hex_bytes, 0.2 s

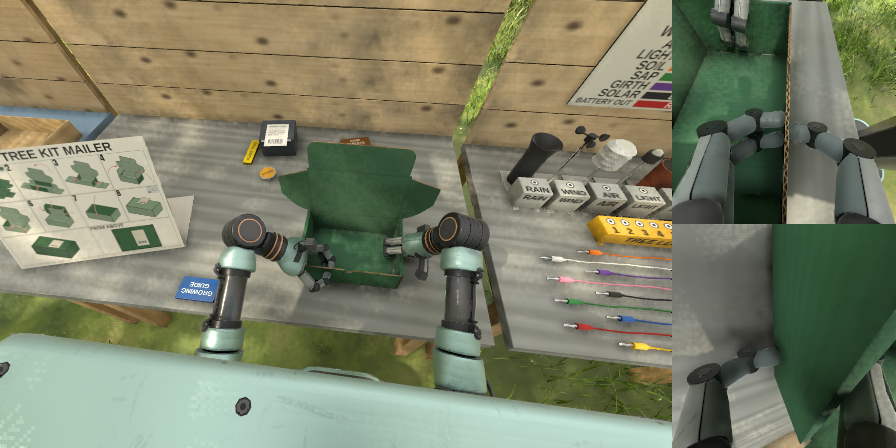R 162 644 337, -35 89 28, -93 -37 2, 8, tips 0 -12 125, 12 13 129, -12 13 128. L -12 610 264, 74 67 -8, -11 1 -99, 0, tips 0 10 128, 12 -5 130, -12 -6 129. Base. Head 7 56. Camera 661, 0 83 56, 100 0 0

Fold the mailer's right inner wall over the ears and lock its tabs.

7F98097F3800800800FEC8007D28168008178088008218127F77FE80B800800800FFF800800800800800800800800800800800800800800
